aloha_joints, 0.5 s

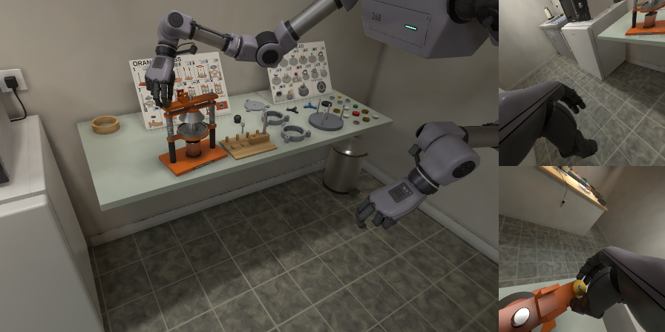R joints 38 18 71 47 -92 -59, 613 -327 1043, 0 -1 -100, 52 85 -1, 33, tips 15 23 124, 23 71 126, 5 70 125, -11 40 66, -27 37 59. L joints -48 12 139 15 -60 5, 200 256 947, -14 -15 -98, -99 10 12, 59, tips 15 -9 124, 24 -84 125, 5 -84 126, -11 -40 66, -27 -37 60. Torso joints 690. Base. Camera 713 649 1479, -31 -75 -58, -94 35 6
[-0.840, 0.207, 2.427, 0.261, -1.043, 0.086, 0.62, 0.015, -0.009, 0.124, 0.024, -0.084, 0.125, 0.005, -0.084, 0.126, -0.011, -0.040, 0.066, -0.027, -0.037, 0.060, 0.671, 0.309, 1.231, 0.821, -1.598, -1.024, 0.34, 0.015, 0.023, 0.124, 0.023, 0.071, 0.126, 0.005, 0.070, 0.125, -0.011, 0.040, 0.066, -0.027, 0.037, 0.059, 0.690, 0.000, 0.000, 0.000]

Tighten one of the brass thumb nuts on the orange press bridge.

[-0.840, 0.206, 2.427, 0.261, -1.045, 0.085, 0.62, 0.015, -0.010, 0.124, 0.024, -0.084, 0.125, 0.005, -0.084, 0.126, -0.012, -0.041, 0.065, -0.027, -0.037, 0.059, 0.989, 0.263, 0.671, 0.788, -1.795, -1.708, 0.34, 0.015, 0.023, 0.124, 0.023, 0.071, 0.126, 0.005, 0.071, 0.126, -0.011, 0.040, 0.066, -0.027, 0.037, 0.060, 0.690, 0.000, 0.000, 0.000]
